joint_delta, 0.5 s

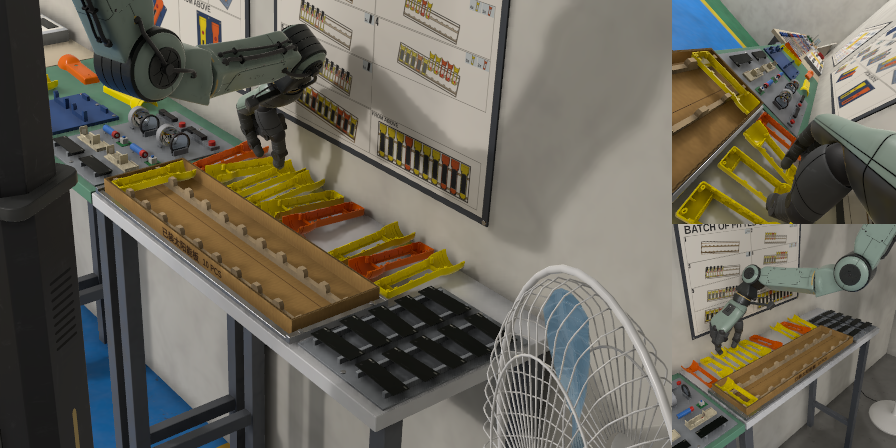R joints 18 16 69 36 -69 -89, 623 -56 59, 16 -10 -98, 52 86 0, 23, tips 19 27 148, 20 86 150, 8 53 89, -13 48 79. Torso joints 829. Base. Camera -1048 -806 870, 83 31 -46, 36 -93 2

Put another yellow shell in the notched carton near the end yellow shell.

R498510443512537467501t500501500i500500500m500500499r500500500 B500500500
